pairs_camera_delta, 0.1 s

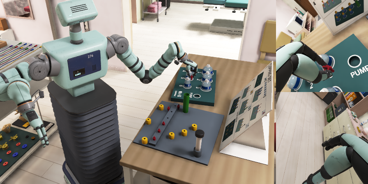R -380 176 1047, 3 84 54, 59 41 -69, 81, tips 13 -10 103, 18 89 104, 3 90 105. L 326 -98 1609, 8 85 52, -100 5 7, 4, tips 13 -27 104, 13 -49 105, 5 -38 52. Base. Camera 925, -3 -85 -53

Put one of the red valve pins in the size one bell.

R: position x=+0 y=+0 z=+0 rotation rx=+0.0 ry=+0.0 rz=+0.1 | L: position x=+29 y=-28 z=+39 rotation rx=+0.3 ry=-3.5 rz=-2.9 grip=-4 thumb thumb_x=+1 thumb_y=-10 thumb_z=-3 index index_x=+2 index_y=+9 index_z=-3 middle middle_x=+0 middle_y=+1 middle_z=+1 | base forward=+0 left=+0 turn_left=+0.0
